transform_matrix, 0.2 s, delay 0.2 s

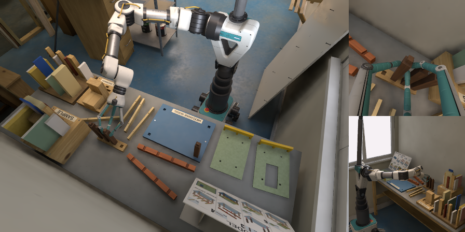R 790 -321 135, 81 6 -59, 7 -100 0, 20, tips 0 -23 199, 11 8 197, -10 8 197. Base. Camera 945 200 927, -43 -30 -85, -51 86 -5
matrix: 0.588 0.073 0.806 0.790 0.044 -0.997 0.058 -0.321 0.808 0.001 -0.589 0.135; gripper: 0.020; thumb: 0.000 -0.023 0.199; index: 0.011 0.008 0.197; middle: -0.010 0.008 0.197
base: 0.000 0.000 0.000

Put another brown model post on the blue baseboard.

matrix: 0.587 0.073 0.806 0.789 0.044 -0.997 0.058 -0.321 0.808 0.002 -0.589 0.145; gripper: 0.005; thumb: 0.000 -0.006 0.194; index: 0.009 -0.005 0.194; middle: -0.010 -0.005 0.194
